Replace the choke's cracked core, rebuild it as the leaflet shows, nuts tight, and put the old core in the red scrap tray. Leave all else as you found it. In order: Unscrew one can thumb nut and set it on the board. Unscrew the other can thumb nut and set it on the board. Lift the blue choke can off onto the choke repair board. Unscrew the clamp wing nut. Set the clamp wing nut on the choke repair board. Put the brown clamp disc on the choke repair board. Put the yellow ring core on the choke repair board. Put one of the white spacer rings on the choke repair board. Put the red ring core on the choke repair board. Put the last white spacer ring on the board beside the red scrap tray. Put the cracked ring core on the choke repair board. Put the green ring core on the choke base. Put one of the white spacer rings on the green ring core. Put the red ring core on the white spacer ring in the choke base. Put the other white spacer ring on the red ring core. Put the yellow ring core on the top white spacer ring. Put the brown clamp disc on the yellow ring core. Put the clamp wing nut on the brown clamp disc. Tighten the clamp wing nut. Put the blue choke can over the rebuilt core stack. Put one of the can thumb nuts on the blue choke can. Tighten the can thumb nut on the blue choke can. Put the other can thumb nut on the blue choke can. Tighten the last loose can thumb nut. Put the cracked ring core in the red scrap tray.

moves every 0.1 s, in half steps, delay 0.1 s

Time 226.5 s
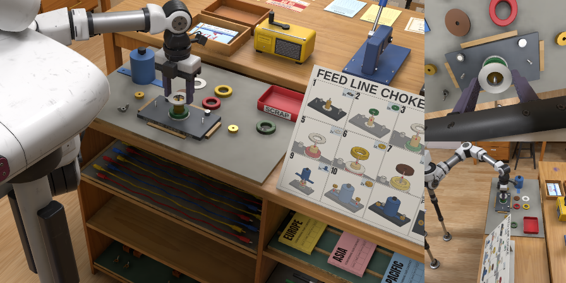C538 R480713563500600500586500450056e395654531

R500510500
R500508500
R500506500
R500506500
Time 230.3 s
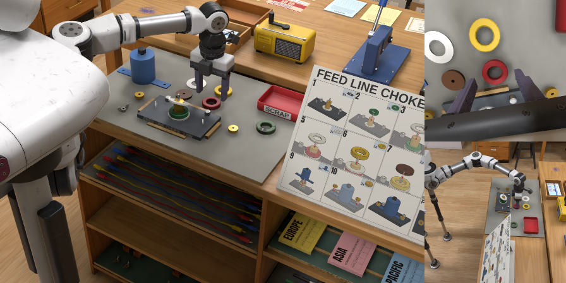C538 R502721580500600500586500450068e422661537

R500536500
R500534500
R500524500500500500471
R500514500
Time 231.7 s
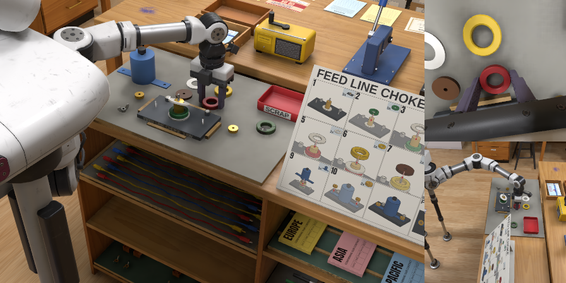C538 R502725580500600500586500450051e422661537

R482396487
R464408474
R447432457
R427466444e412480482
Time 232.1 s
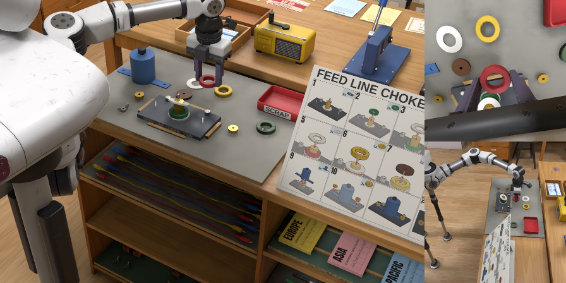C538 R497706576500600500586500450051e414651535

R418494436
R427518444
R447532457
R473542476
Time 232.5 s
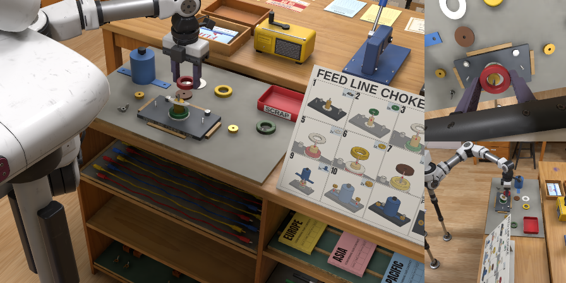C538 R484705566500600501586500450051e399650531

R489544491
R498528499
hold
hold
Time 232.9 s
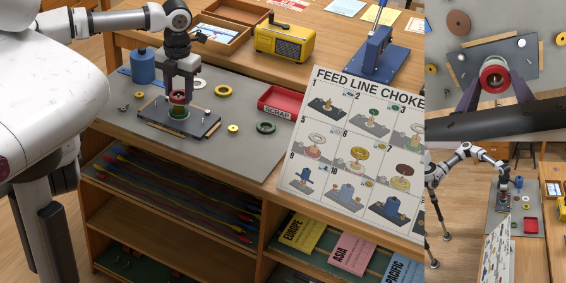C538 R480712563500600500586500450051e395653531

R500502500
R500504500
R500508500
R500510500
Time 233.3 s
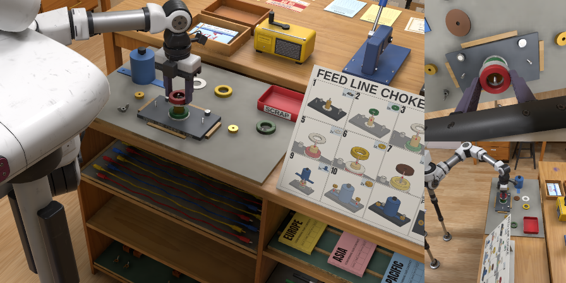C538 R480713563500600500586500450051e395654531

R500512500
R500514500
hold
R500500500
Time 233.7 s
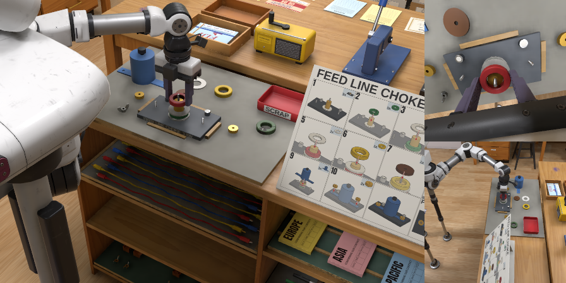C538 R480715563500600500586500450051e395655531

hold
hold
R500510500
R500522500
R500526500
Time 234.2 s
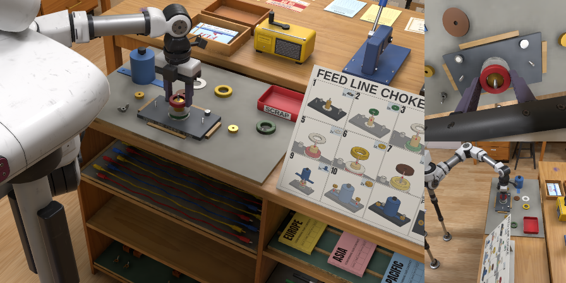C538 R480717563500600500586500450051e395656531

R500520500500500500517
R500510500
R500506500
hold
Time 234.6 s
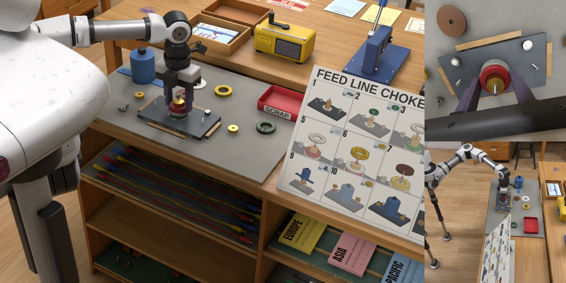C538 R480720563500600500586500450062e395657531

hold
hold
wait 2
R500468500500500500505
R500438503
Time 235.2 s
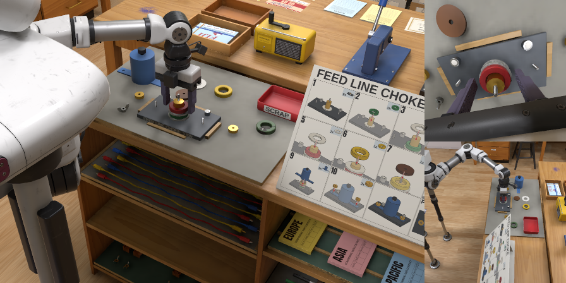C538 R480719563500600500586500450068e395656531

R504426520
R510438540
R519458572
R527474597
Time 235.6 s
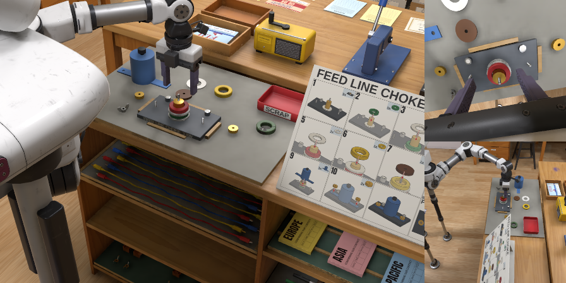C538 R482705570500600500586500450073e400651532

R529490613
R529502616
R528518614
R527534606
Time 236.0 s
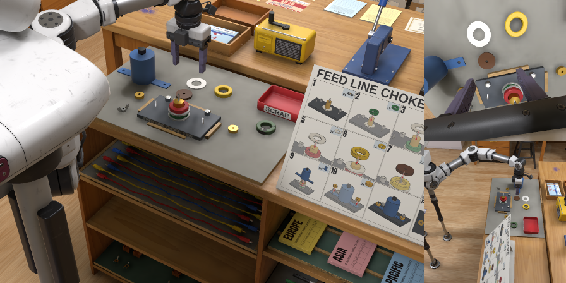C538 R488705593500600499586499450073e418654536

R520562584
R514582557
R507584532
R504568514
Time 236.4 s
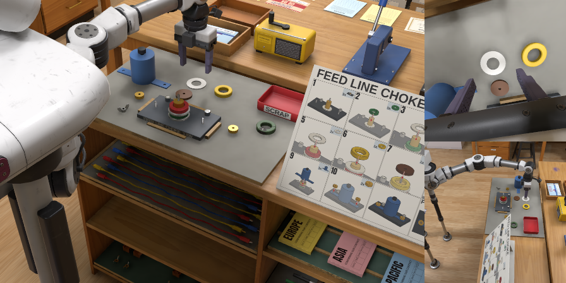C538 R491719606500600499586499450073e432663538

R502538504
R499516502
R499502502502500501500
hold
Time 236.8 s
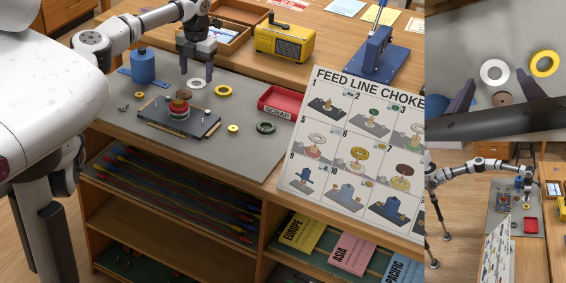C538 R491724606500600500586500450073e432666538

hold
R500512500
R502526501
R502530501
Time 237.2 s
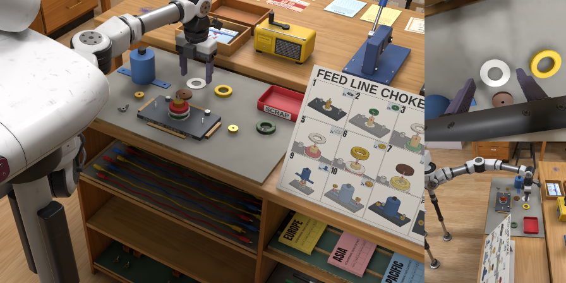C538 R491726607500600500586500450073e432667538

R502524501
R500512500
R500506500
R500502500
